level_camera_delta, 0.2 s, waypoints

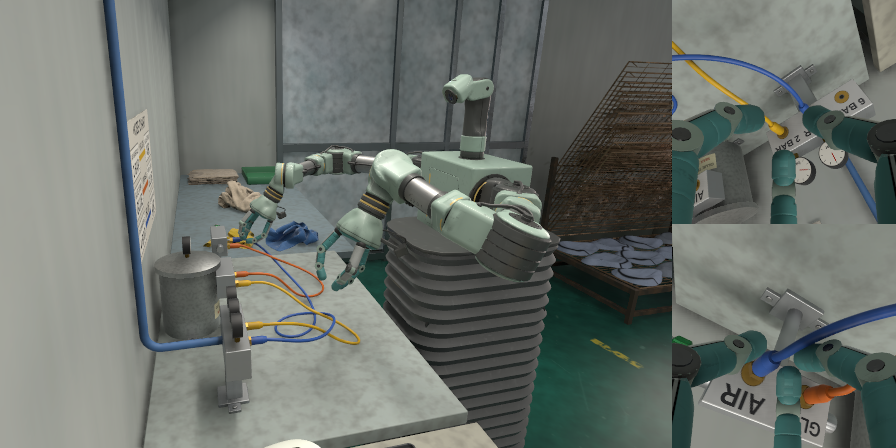R -278 483 1426, -52 84 -16, 30 1 -95, 18, tips 0 -22 146, 9 12 144, -10 10 143. L 6 374 854, -44 88 -19, 24 -9 -97, 31, tips 0 23 147, 21 -12 147, -21 -12 147. Base. Camera 608, 1 29 96, 100 -3 0

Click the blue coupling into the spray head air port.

R509502503496502509511t500500500i515501503m492501503 L500500499500499501501t500500500i501500500m500500500 B500500500
